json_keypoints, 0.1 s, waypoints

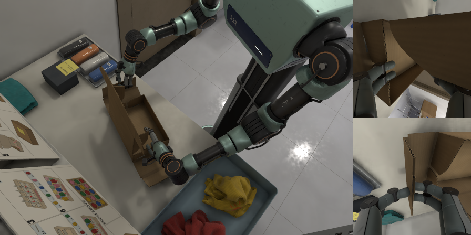R 442 -294 103, 39 16 -91, -11 99 12, 0, tips 0 -12 129, 12 5 130, -12 5 130. L 434 1 108, 5 -88 -48, 2 -47 88, 67, tips 0 43 142, 12 -42 143, -12 -42 144. Base. Camera 651 416 1080, -33 -40 -86, -88 45 12
{"right": {"points": [395.3, -312.3, 211.8, 443.4, -303.5, 101.8, 441.3, -283.8, 104.3], "thumb": [0.0, -12.0, 129.0], "index": [11.5, 4.8, 129.7], "middle": [-11.5, 5.0, 130.1]}, "left": {"points": [427.7, 106.3, 164.9, 434.9, -19.8, 146.3, 432.9, 21.6, 69.6], "thumb": [0.0, 42.6, 142.4], "index": [11.5, -41.6, 143.3], "middle": [-11.5, -41.6, 143.5]}, "base": [0.0, 0.0, 0.000]}

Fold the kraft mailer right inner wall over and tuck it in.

{"right": {"points": [392.7, -294.4, 216.4, 444.4, -291.4, 107.7, 442.7, -271.6, 109.3], "thumb": [0.0, -7.1, 126.3], "index": [11.5, 2.3, 127.5], "middle": [-11.5, 0.0, 126.7]}, "left": {"points": [428.4, 106.9, 157.9, 434.6, -22.2, 145.8, 432.8, 24.1, 58.1], "thumb": [0.0, 42.0, 142.3], "index": [11.5, -58.4, 142.5], "middle": [-11.5, -49.3, 143.8]}, "base": [0.0, -0.6, 0.000]}
